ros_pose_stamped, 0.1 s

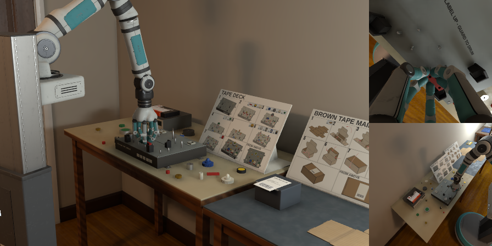R 466 -134 886, 0 0 -100, -26 -96 0, 21, tips 0 -16 146, 12 -4 146, 12 16 145, -12 16 146, -12 -5 146. Base. Camera -980 -1398 1484, 78 57 -26, 59 -81 0
pose: {position: {x: 0.4656, y: -0.1337, z: 0.8862}, orientation: {x: -0.991, y: 0.133, z: 0.002, w: 0.000}}
gripper: {position: 0.0211}
thumb: {thumb_x: 0.0000, thumb_y: -0.0161, thumb_z: 0.1456}
index: {index_x: 0.0121, index_y: -0.0041, index_z: 0.1460}
middle: {middle_x: 0.0120, middle_y: 0.0158, middle_z: 0.1455}
ring: {ring_x: -0.0120, ring_y: 0.0157, ring_z: 0.1456}
little: {little_x: -0.0117, little_y: -0.0046, little_z: 0.1464}
base: {forward: 0.0000, left: 0.0000, turn_left: 0.000}

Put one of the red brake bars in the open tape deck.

pose: {position: {x: 0.4663, y: -0.1332, z: 0.8853}, orientation: {x: -0.991, y: 0.133, z: 0.002, w: 0.000}}
gripper: {position: 0.0065}
thumb: {thumb_x: 0.0000, thumb_y: -0.0126, thumb_z: 0.1436}
index: {index_x: 0.0050, index_y: -0.0045, index_z: 0.1421}
middle: {middle_x: 0.0071, middle_y: 0.0145, middle_z: 0.1436}
ring: {ring_x: -0.0063, ring_y: 0.0145, ring_z: 0.1436}
little: {little_x: -0.0040, little_y: -0.0062, little_z: 0.1429}
